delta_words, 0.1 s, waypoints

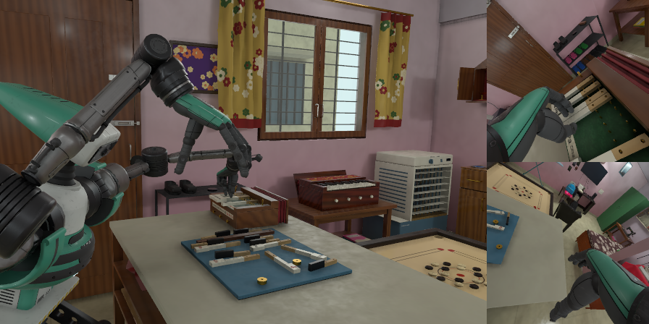R -56 108 699, 0 100 0, 100 0 1, 96, tips 15 -12 123, 21 106 124, 4 106 125, -13 107 122, -28 104 102. L -53 359 1637, -5 100 4, 41 5 -91, 19, tips 16 -30 124, 24 -64 125, 6 -64 126, -10 -39 63, -22 -40 57. Base. Camera 466, 0 13 99, 100 -2 0

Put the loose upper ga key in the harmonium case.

R right 0 L right 1 up 13 near 49 cw 6 open 1t500500500i500500501m500500500r500500502l500500501 B500500500
